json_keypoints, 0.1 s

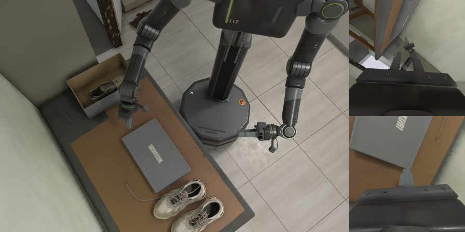R 475 -439 116, 46 0 -89, 87 -22 44, 0. L 422 75 150, 20 -97 -12, 57 2 82, 30. Camera 902 -156 1381, -38 -6 -92, -19 98 2
{"right": {"points": [420.0, -438.9, 222.8, 466.0, -436.6, 111.5, 483.4, -441.0, 120.4]}, "left": {"points": [397.9, 192.0, 164.4, 436.2, 75.7, 171.0, 407.9, 74.9, 129.7]}}

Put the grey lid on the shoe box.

{"right": {"points": [430.4, -394.3, 204.3, 486.7, -392.5, 97.9, 503.5, -395.3, 108.7]}, "left": {"points": [397.9, 191.9, 164.3, 436.2, 75.6, 171.0, 407.8, 74.7, 129.7]}}
